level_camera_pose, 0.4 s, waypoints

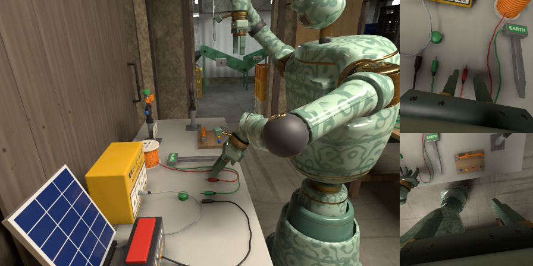R 166 67 1105, 0 100 0, -9 0 100, 110. L 40 446 764, -57 82 8, 13 -1 99, 34. Base. Camera 499, -1 37 93, 100 4 0
R541517526500600500491500600110 L510612441443582508513499599034 B500500500

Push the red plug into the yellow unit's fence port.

L509621441443582508514499599034
